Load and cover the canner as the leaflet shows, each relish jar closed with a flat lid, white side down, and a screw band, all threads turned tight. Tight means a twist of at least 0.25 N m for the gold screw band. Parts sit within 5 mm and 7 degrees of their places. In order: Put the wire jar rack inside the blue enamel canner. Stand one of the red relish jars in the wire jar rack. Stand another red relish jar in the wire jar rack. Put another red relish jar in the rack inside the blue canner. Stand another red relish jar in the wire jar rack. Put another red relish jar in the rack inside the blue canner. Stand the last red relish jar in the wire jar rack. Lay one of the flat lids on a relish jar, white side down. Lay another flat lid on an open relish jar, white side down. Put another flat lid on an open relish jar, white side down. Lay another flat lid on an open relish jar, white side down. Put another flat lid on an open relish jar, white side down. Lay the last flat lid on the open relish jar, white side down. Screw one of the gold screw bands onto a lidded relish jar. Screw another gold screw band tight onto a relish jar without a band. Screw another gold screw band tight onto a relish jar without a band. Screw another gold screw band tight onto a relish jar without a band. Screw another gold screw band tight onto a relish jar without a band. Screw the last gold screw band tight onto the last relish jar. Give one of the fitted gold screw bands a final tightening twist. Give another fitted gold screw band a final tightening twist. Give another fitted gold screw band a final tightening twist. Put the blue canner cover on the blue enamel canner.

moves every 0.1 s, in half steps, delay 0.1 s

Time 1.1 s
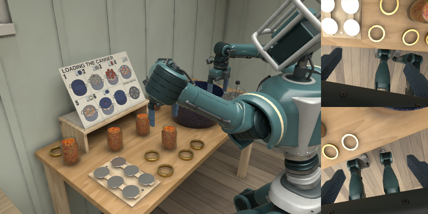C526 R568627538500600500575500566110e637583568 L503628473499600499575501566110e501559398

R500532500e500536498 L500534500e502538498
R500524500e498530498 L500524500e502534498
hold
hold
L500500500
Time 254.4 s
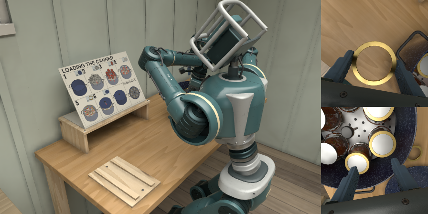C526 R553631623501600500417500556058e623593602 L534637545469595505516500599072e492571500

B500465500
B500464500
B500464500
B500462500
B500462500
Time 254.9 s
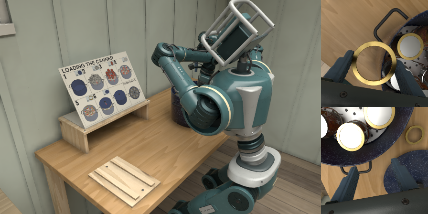C526 R566631639500600500417500556058e636593618 L547637561469595505516500599072e505571516

B500462501
B500462501
B500462500
B501463500
B501465500
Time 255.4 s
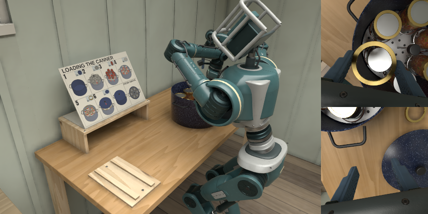C526 R579631655500600500417500556058e649593634 L561637577469595505516500599072e518571532

B500467500
B500469500
B500471500
B500474500
B500476500
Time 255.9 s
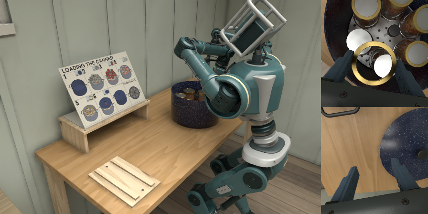C526 R589631667500600500417500556058e658593645 L570637589469595505516500599072e527571543

B500479500
B500481500
B500485500
B500488500
B500492500
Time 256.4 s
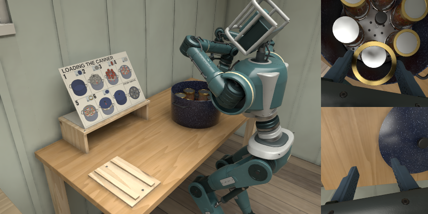C526 R596631676500600500417500556058e666593654 L577637597469595505516500599072e535571552

B500495500
hold
hold
L494520495
L491540491
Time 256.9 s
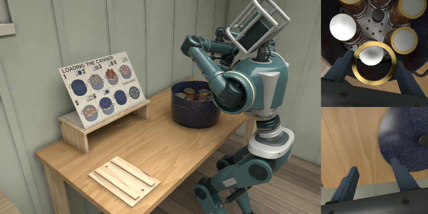C526 R596631677500600500417500556058e666593655 L578639598469595505516500599072e535571553

L495548493
L498546498
L500528500
L500510500
hold
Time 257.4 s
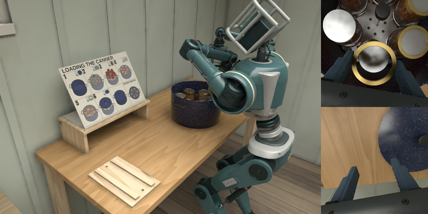C526 R596631677500600500417500556058e666593655 L577648597469595505516500599072e534575555

hold
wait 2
L498512502
L496528504
L496534504
L500532502
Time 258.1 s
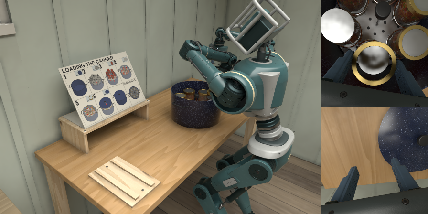C526 R596631677500600500417500556058e666593655 L576651597469595505516500599072e534577555

L500526500
L500520500
L500518500
L500516500
hold
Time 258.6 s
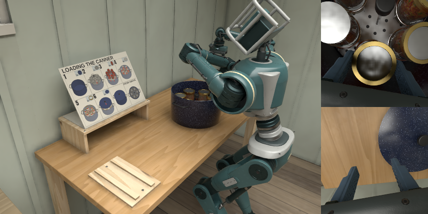C526 R596631677500600500417500556058e666592655 L576658598469595505516500599072e534581557

hold
hold
L500500500500500500500
hold
hold
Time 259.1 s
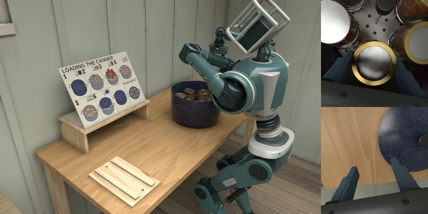C526 R596631677500600500417500556058e666593655 L576658597470595506516499599072e534581557

hold
L500500502500500500510
L500500502500500500507
L500500500
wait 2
L500488500
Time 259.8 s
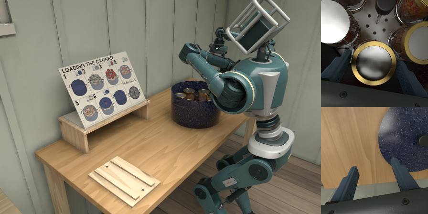C526 R596631677500600500417500556058e666593655 L576658598470595506516499599079e534581557

L500474500
L500472500504486500500
L500478500508468499500
L502488498503472492500
L500498498493486485479
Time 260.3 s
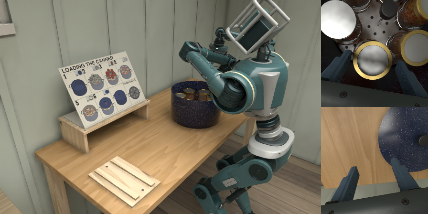C526 R596631677500600500417500556058e666593655 L577652597472596503500497600079e533578556

L500502498492494481500
L500502500498496480500
L502502500500496478500
L500500500500496480500
L500500500502498480500
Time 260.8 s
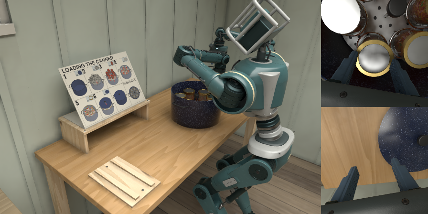C526 R596631677500600500417500556058e667593655 L577653597490600499495500600058e525583552

L500500500502498480500
L502500500501498486500
hold
hold
hold
L498514500
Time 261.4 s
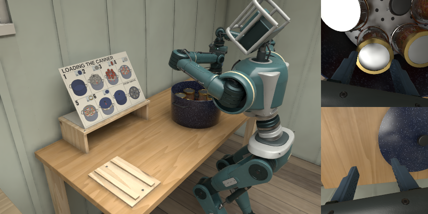C526 R596631677500600500417500556058e667593655 L577653597500600500494500600058e521586549

L498526500500502500500
L500524498498514500500
L500518498498532500500e500506502
L498520498498560500500
L498524498498584502500
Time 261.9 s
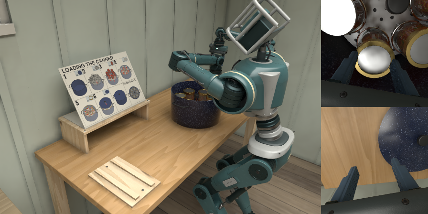C526 R596631677500600500417500556058e666592655 L577655597501600501512499599058e520588550

L498524496498598502500
L498526496498604502500e498522504
L498526496498608502500e500518504
L498524496496610502500e500520504
L497524494496610502500e500522504
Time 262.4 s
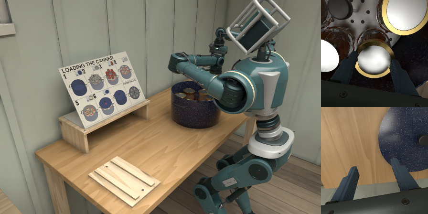C526 R597631677500600500417500556058e667593655 L577656598500600502588499548058e520591550

L497524494496608502500e498518502
L497524494498608504500
L495524493498608504500
L494524495496608504500
L494522495497608506500
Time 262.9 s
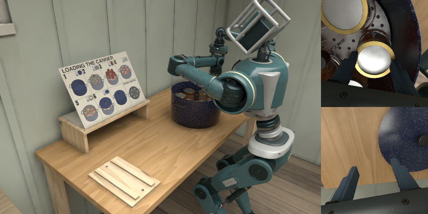C526 R597631677500600500417500556058e667593655 L577656598502600502587500450058e519595550

L494522497500610504500e500512502
L494522497500608504500e498508500
L494522497500608504500e500514502
L494522499500608504500e500514502
L494522499500608504500e498512500
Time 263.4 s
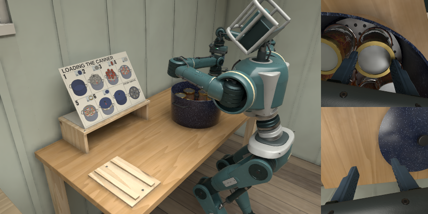C526 R597631677500600500417500556058e667592655 L577656597502600501512501401058e519596550

L494520499502610502500e498514500
L494520499500608502500e498512500
L494520501500608502500e498514500
L496520502500608500500e498514500
L496520502500608500500
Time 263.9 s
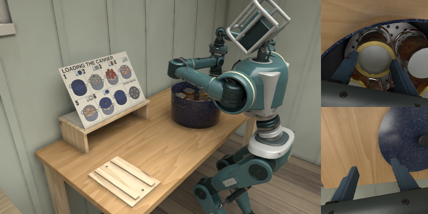C526 R597631676500600500417500556058e666593655 L577656597501600501421501439058e519598550

L496518502500610500500
L496518502500608502500
L498518502500608502500
L498518502498602500500e502508502
L498518502498562500500
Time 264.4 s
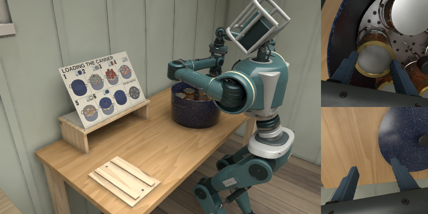C526 R596631677500600500417500556058e666592655 L577656597501600501407500536058e518600550

L500518502500522502500
hold
hold
L500504500500500500500
L500492500500498500500
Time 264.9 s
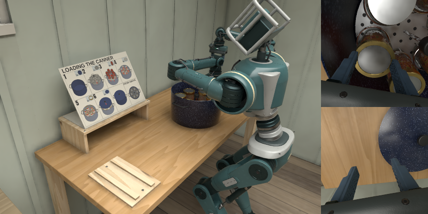C526 R596631677500600500417500556058e666593655 L577656597501600500420500561058e518600550

L500486500500482500500
L500484500500458500500
L500492502502428502500
L500498502502406502500e502486500
L500500500502396500500
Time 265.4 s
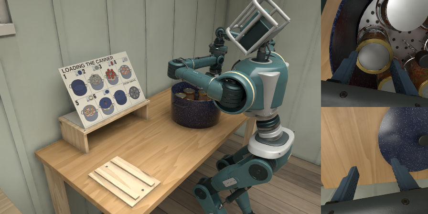C526 R596631677500600500417500556058e666592655 L577654597500600500401500514058e519597550

L500500500500392500500
L500502500500394500500
L500502500500394502500e502488500
L500500500502392502500
L500500502502392500500
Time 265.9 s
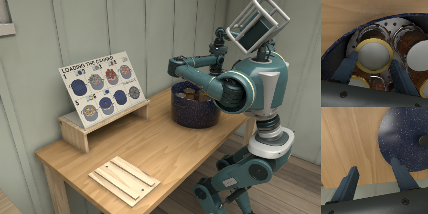C526 R596631677500600500417500556058e666592655 L577654597500600500437500422058e519595550

L500500500502392500500e500490498
L500500500500392500500
L502500500500392500500e504484500
L500502502502394500500
L500500500502394500500
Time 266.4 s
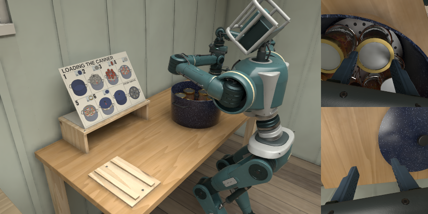C526 R596631677500600500417500556058e667592655 L577654597500600500525500403058e520592550

L500500500500392500500e502486498
L500500500500394500500
L500500500502400500500
L500500500502438500500
L500500500500478500500
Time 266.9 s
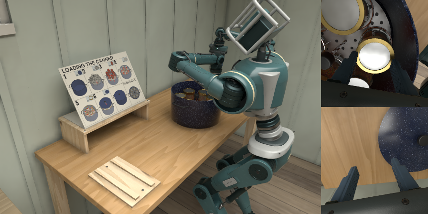C526 R596631677500600500417500556058e667592655 L577654597500600500594500466058e520588550

hold
hold
L500514502
L500526502500504500500
L500526500500516500500
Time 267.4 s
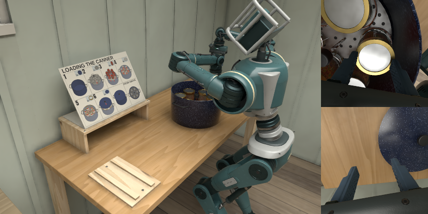C526 R596631677500600500417500556058e666592655 L577656598500600500595500468058e520589550

L498522498500532500500e500508502
L498528496498558502500e502512504
L499534494498584502500e500520504
L499536494498598502500e498526504
L499538494498606502500e501524506
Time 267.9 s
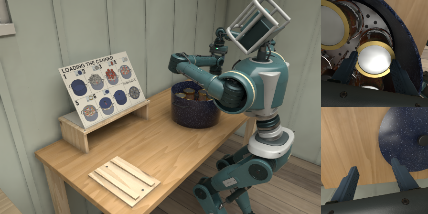C526 R597631676500600500417500556058e667592655 L577657598501600501559500419058e520591550

L499538494496608504500
L499536494498608504500
L497536494498604502500
L497536494496600502500
L497536494498596502500e502518504
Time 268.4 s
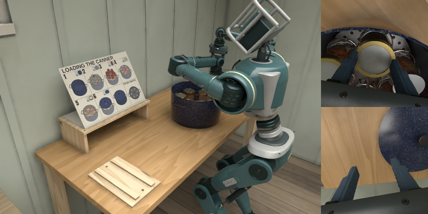C526 R597631676500600500417500556058e667593655 L577657597500600501465501406058e519595550

L497536494498596502500e500514502
L497536494496596502500e496518500
L497534494496596502500e498522502
L497534494496596502500e498522502
L497534494496596502500e496520500
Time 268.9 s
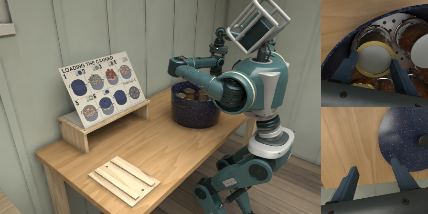C526 R597631677500600500417500556058e667593655 L577657597500600501408501461058e519595550

L497534494496596502500e502520504
L495534493496592504500e502518504
L494534495496570504500e500514502
L494534495496548504500
L494534495498536504500
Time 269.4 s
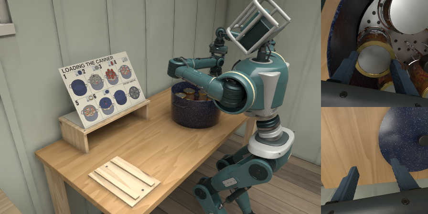C526 R597631676500600500417500556058e667593655 L577657597501600501408501538058e518597550

L494534495498534504500
L494534495498532504500
L494534497498530504500
L494534497498522504500
hold
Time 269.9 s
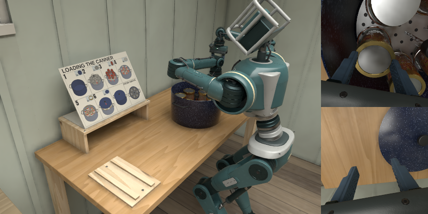C526 R597631676500600500417500556058e666593655 L577657596501600501420500560058e518597550

L498502502500500500500
hold
L500502502
hold
hold
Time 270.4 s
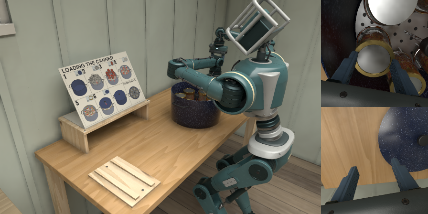C526 R596631677500600500417500556058e666593655 L577657597501600501420500560058e518598550

R498504500500498500500 L500498500
R486512497500486500500 L500482500
R471524493500468500532 L500462498
R449540487500446500500 L496440496500498500500
R432554481500426500500 L489426491500492500500
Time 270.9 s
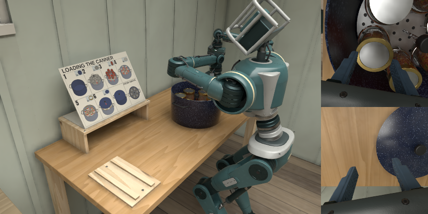C526 R590636675501600500406501534071e662593657 L577649596501600501420500560058e518594549

R420562478500414502500 L470436479500480502500
R416564477500410502500 L452460463500466502500e465470452
R412566477500406500500 L429474444500450500500e447478426
R412566479500406500500 L412484433500440500500e437488405
R414566479500406502500 L407490428500436500500e442494395
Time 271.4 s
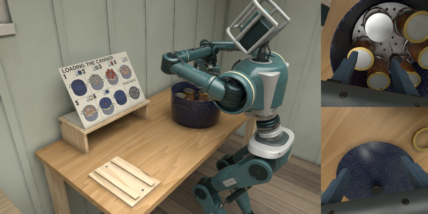C526 R569652670501600500409501459090e645596659 L563638587500600501405500532058e510587538

R414566479500406502500 L405490426498434500500e449496388
R414566479500406500500 L405488424498432500500e460498383
R412566479500406500500 L403488424498432500500e470500380
R418564479500410502500 L403490426498432500500
R425556482500420502500 L405490426500434500500
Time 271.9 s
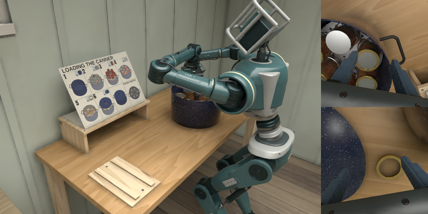C526 R543672663501600500484500401090e616606654 L534634564500600501407501463058e496587500

R443542488502440502500 L407490428500434502500
R461530492502458502500 L405488426498434502500e509508396
R480514498500480502500 L411488430498438500500e514510405
R494504499500494500500 L418490437500442500500e516516421
L435494451500456500500e514514443
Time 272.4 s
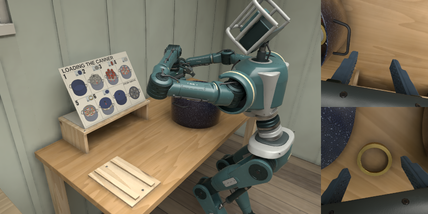C526 R533679661500600500518500402090e607610650 L512631546500600501441501419058e497590476

L457496469498472500500e509504469
L479498486498486502500
hold
L500500500500500500500
hold
R500502502 L500500500
R498512502
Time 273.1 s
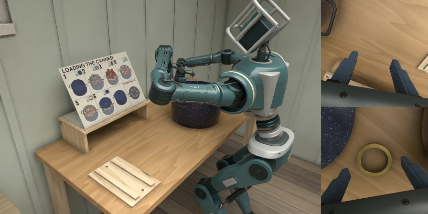C526 R534679661500600500518500402090e606610650 L504631540500600500457500410058e500592468

R498526500
R498540500
R498546500
R500538500
R500526500
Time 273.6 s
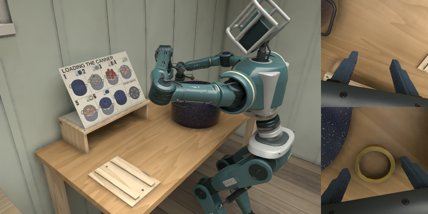C526 R533688661501600500518500402090e605615648 L504631540500600500457500410058e500592468

hold
R500504500
R500500500500500500472
hold
hold
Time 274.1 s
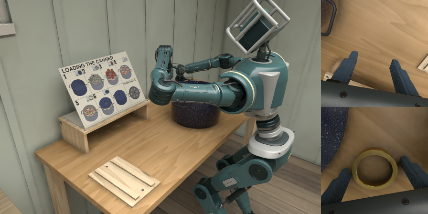C526 R533690662500600500518500402081e604616648 L504631540500600500457500410058e500592468

hold
hold
hold
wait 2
R500478500500498500500
R502454496500496500500
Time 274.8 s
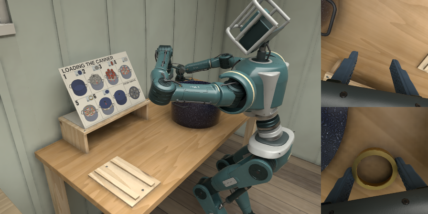C526 R533688661500600500519500402072e605615648 L504631540500600500457500410058e500592468

R505424490500492500500
R506400483500484500500
R506384477500478500500e519436512 Le500502500
R509380473498476500500e515436508
R511380471498474498500e516438502
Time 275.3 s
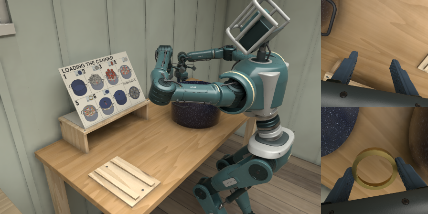C526 R535661656500600501534501406072e610600651 L504631540500600500457500410058e500592468

R511384469500470498500e510448499
R514406459500462500500e514456499
R520436446498450500500e516468502
R528466426498432498500
R532486409498416498500
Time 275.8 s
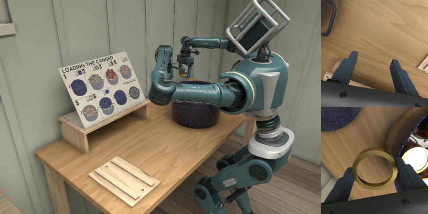C526 R540639643500600501571501430072e614590652 L504630540500600500457500410058e500592468

R535496397498406500500
R537500393498402500500
R537502391500402500500
R535502391498402498500
R535500393498402498500e475494487
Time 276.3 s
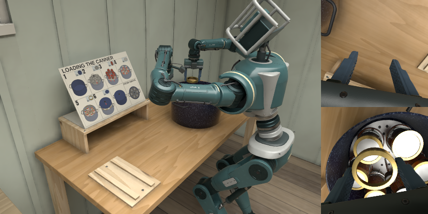C526 R550638614500600501599500515072e614590652 L504631540500600500457500410058e500592468

R535500391498402500500
R537500391498404500500
R535504397498408498500
R529512413500422498500
R523522432500438500500
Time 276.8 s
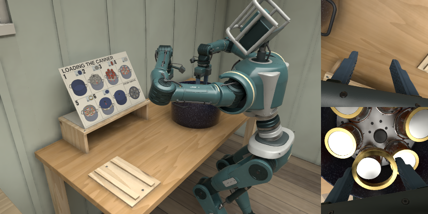C526 R559639585500600501551499586072e603590646 L504631540500600500457500410058e500592468

R514534459498462500500
R508538481498482500500
R503526492
R500508496500498500500
hold
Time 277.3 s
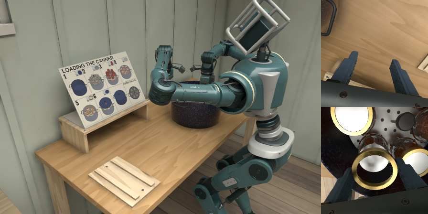C526 R561646579500600500534500594072e599594644 L504631540500600500457500410058e500592468

hold
R500514500
R500530498
R500536498
R500534500e500512502
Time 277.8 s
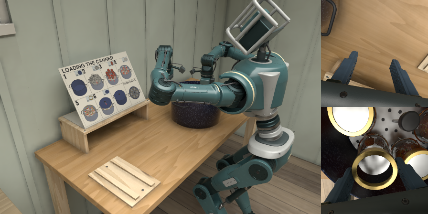C526 R561651579500600500533500594072e599596644 L504631540500600500457500410058e500592468

R500528500
R500520500
R500518500
R500516500
R500510500
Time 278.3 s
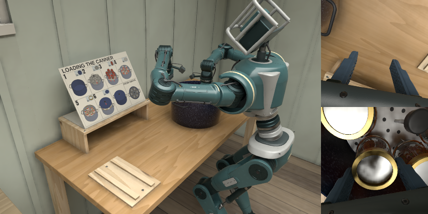C526 R561658579500600500533500594072e598600644 L504631540500600500457500410058e500592468

hold
hold
R500504502500524500500
R502508502500550500500
R502508502500576500500
